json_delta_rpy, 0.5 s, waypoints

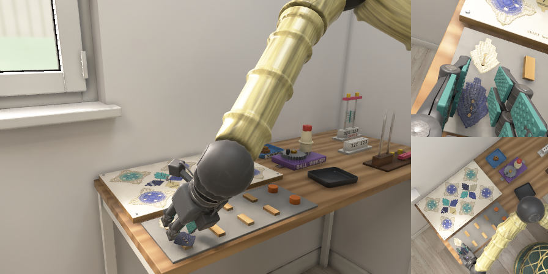R 734 112 46, 60 -29 -74, -43 -91 1, 35. Base. Camera 388 571 390, 51 -82 -27, -85 -53 0

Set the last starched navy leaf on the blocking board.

{"arm": {"position": {"x": 42.0, "y": -29.7, "z": 31.6}, "rotation": {"roll": 0.3, "pitch": 0.1, "yaw": 16.3}, "grip": 0.28}, "base": {"forward": -0.2, "left": 0.0, "turn_left": 0.0}}
